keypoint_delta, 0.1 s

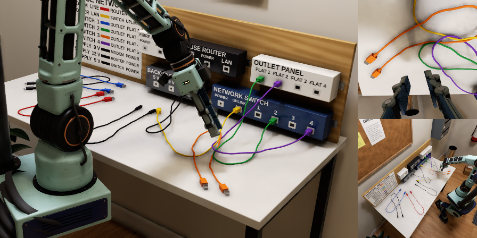R 119 572 1245, 47 88 -10, 21 -1 98, 32. Base. Camera 1492, 2 41 91, 100 -4 0

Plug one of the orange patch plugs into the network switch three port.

R508499486484502484501502479
